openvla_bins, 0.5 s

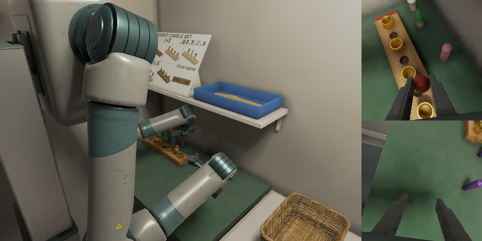R 68 291 840, -18 60 78, 72 -46 52, 59. L -23 126 1240, -21 60 77, 91 -18 38, 32. Base. Camera 705, 0 -91 -41

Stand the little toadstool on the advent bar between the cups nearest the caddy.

128 128 128 128 128 128 117 123 133 122 127 127 128 0 128 128 128
